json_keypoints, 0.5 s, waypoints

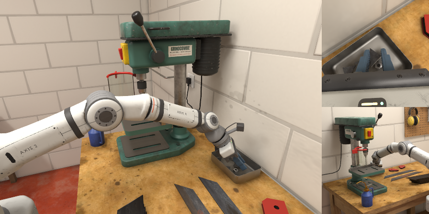R 39 -859 39, -32 -56 -77, -87 50 -1, 24. Camera -436 -381 533, 88 -29 -38, -32 -95 -3
{"arm": {"points": [77.0, -791.6, 130.8, 58.3, -869.9, 39.1, 20.0, -847.9, 38.8]}}

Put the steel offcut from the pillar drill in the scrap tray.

{"arm": {"points": [77.3, -792.1, 125.4, 64.5, -874.0, 33.9, 14.1, -845.1, 33.5]}}
